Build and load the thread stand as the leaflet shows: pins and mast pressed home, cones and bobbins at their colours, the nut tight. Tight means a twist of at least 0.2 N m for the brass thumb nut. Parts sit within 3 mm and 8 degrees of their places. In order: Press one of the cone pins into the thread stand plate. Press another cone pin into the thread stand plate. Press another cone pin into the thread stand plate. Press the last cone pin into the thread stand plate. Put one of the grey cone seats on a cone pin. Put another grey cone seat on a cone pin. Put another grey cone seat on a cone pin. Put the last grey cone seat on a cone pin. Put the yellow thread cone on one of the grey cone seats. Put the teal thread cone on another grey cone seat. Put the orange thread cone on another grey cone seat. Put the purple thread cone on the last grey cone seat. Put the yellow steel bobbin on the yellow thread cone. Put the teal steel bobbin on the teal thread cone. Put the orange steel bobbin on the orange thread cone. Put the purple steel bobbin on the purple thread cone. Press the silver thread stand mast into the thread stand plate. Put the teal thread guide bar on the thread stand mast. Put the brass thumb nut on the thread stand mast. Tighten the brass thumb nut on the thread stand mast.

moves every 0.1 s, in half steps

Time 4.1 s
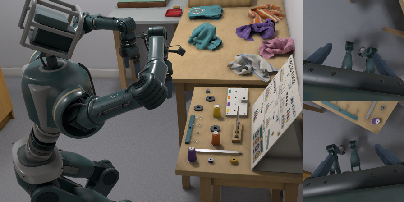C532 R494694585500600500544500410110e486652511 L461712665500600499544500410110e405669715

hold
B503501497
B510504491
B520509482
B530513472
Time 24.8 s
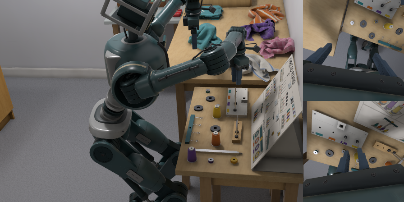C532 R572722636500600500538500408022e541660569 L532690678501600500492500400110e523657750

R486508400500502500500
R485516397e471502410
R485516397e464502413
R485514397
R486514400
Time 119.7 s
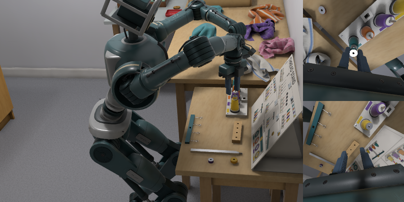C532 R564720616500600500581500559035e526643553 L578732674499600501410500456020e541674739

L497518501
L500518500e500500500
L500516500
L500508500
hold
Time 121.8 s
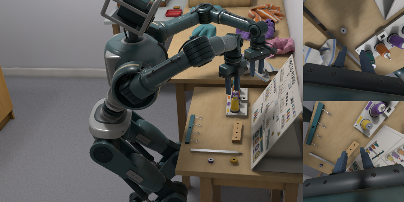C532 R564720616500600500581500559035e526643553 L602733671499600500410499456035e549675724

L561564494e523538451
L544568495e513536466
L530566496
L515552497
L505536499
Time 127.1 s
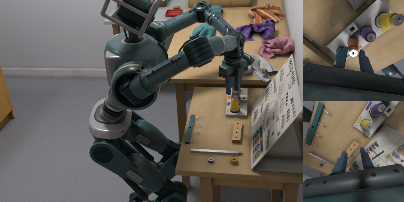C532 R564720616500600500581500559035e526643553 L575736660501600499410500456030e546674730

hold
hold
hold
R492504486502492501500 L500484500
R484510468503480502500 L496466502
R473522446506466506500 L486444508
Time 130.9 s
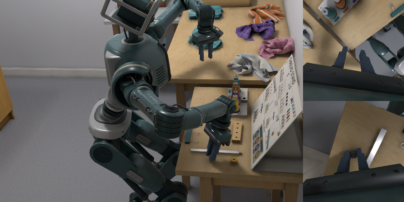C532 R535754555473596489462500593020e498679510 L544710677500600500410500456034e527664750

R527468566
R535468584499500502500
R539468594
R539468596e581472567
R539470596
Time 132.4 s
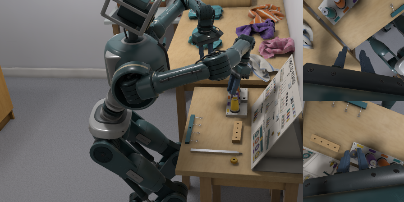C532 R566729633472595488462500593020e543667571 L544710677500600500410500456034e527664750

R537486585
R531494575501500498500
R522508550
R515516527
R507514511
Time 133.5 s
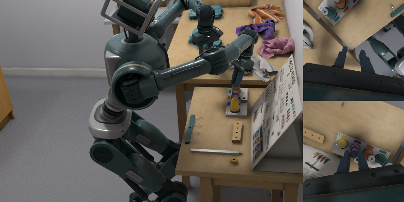C532 R571731647472595489462499593020e544672590 L544710677500600500410500456034e527664750

R500518500
R500520500
R500520500
R500518500
R500516500
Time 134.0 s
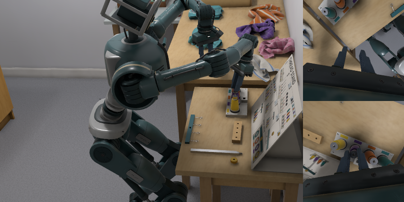C532 R571736647472595489462499593020e545674590 L544710677500600500410500456034e527664750

R498510499
hold
hold
R500502500500500500514
hold
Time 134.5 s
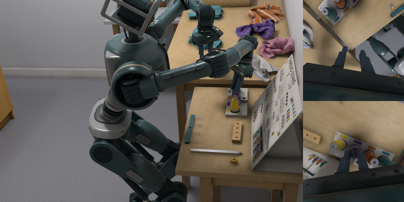C532 R571737647472595490462499593022e545674590 L544710677500600500410500456034e527664750

hold
hold
R500500500
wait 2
R498486499 L509494500498504499540
R499468495 L521486503495510497540
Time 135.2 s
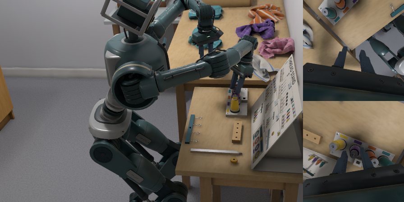C532 R571736647472595489462499593034e545674590 L545709677500600500410500457034e527664750

R492454477499504502500 L535480504489518496540
R484454456499510502500 L547476502485524494537
R475474431500514504500 L555476501481528494500
R469500413499518506496 L558476503481530494500
R465516404498520508500e485490397 L560476504480530495500
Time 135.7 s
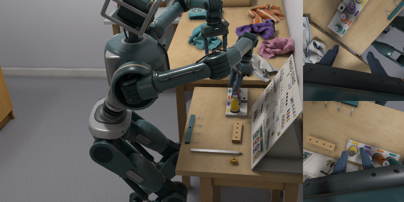C532 R566729633469595492471499596032e544668573 L557703679503599485402500478079e525668753

R465518404499520506500e480494399 L561474502479530497500
R465518404499520506500e473498402 L558474503479530497500
R467520405499520506500e468506406 L558474503480532498500
R467518405499520506500 L557474505479532500500
R467516405499520506500 L555474504478530501500
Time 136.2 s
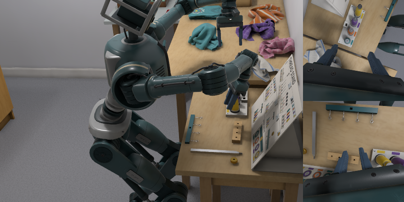C532 R557734607463593497490499599030e536668547 L573696680497594465400499507080e528671752

R466518407499520506500 L549476503481528501500
R466518407499520506500 L544480504485524503500e522496478
R466518407500520507500 L533486503489518503500
R467518408500518507500 L520490502493510500500
R468522410500518507500 L509496500496504500500
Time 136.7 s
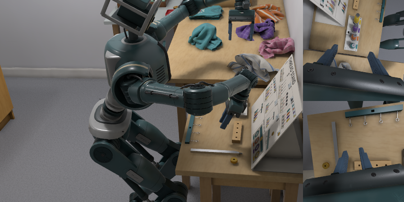C532 R548739582458591505509499600030e521672525 L583691681487588454403500526080e533671747

R471526414499518506500 L503498499498502499500
R477538432500514504500
R485550454501510503500e472520477 L500500500
R492546477e492512493
R498532492
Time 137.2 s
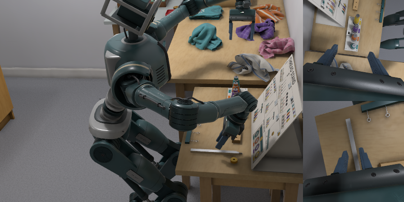C532 R543748566456589510520499598030e510678516 L583691681487588454404500527080e533671747

R501518498
R500506500
hold
hold
R501510503
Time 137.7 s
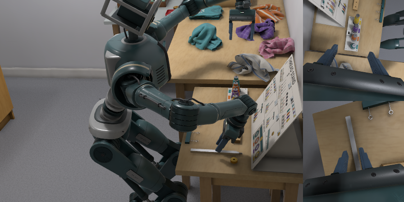C532 R543751565456589509520500598030e510678516 L583691681487588454404500527080e533671747

R501522503
R499526502
R499520502500500500470
R501512503
R500506500
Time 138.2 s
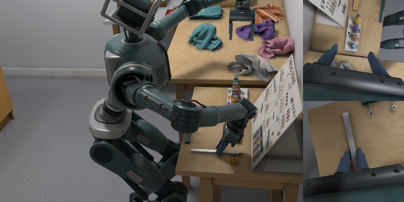C532 R543756566456589509520500598015e512680516 L583691681487588454404500527080e533671747

R500504500
hold
hold
R500486500
R502466504499500497500
R507440516498500492500
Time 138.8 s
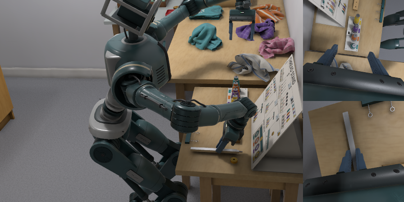C532 R543753566456590509520500598013e511679516 L583691681487588454404500527080e533671747

R514424531496500484500
R523422552494500474500
R533428572493500464500e517450523
R538438582492500458500e527446534
R543444587491500456500
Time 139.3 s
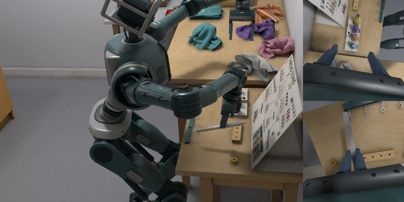C532 R550734582482598504520500598013e514668521 L583691681487588454404500527080e533671747

R545448590490500453500
R544450592490500453500
R544448592491500451500
R545446590491500451500e532440581
R545446590490500453500e529438590
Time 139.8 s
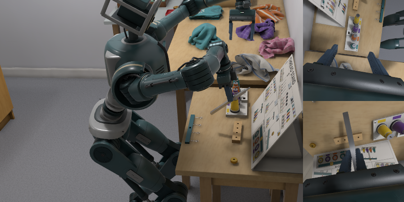C532 R562720606526596495520500598013e524653539 L583691681487588454404500527080e533671747

R545446590490500453500e525444597
R544444592491500451500e519450603
R544442592491500451500e512454608
R544442592490500453500e506460611
R542446591490500453500e500468613
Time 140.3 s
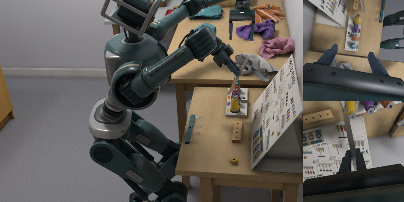C532 R573705632564576486520500598013e529640567 L583691681487588454404500527080e533671747

R542462588490498453500e499482615
R538484584491498456500e500498613
R530518565493500464500e505516597
R521546544495500476500e509530577
R512562523498500487500
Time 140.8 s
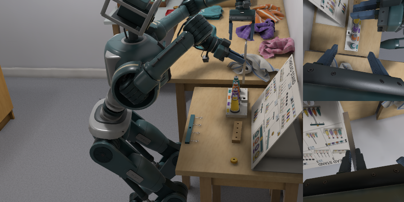C532 R582704651586548482520500598013e529641595 L583691681487588454404500527080e533671747

R506564510499500495500
R502562501
R500560500e529548505
R500550500e529548498
R500538500e523540497
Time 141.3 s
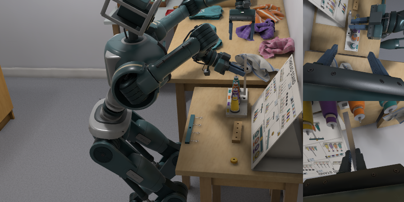C532 R583720653587545482520500598013e535652600 L583691681487588454404500527080e533671747

R498520499e513524498
hold
hold
hold
hold
R501504503502498501500
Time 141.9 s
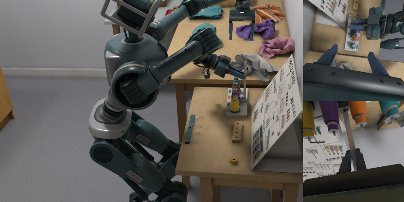C532 R582723653587546482520500598013e537655599 L583691681487588454404500527080e533671747

R500506504
R499508502
R500508500
R500510500
R500510500e507514495
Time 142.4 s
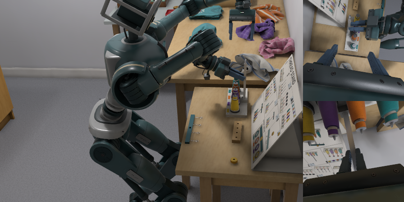C532 R582725653587546483519500598013e538657600 L583691681487588454404500527080e533671747

Re508516493
hold
hold
R500506500
R502514501
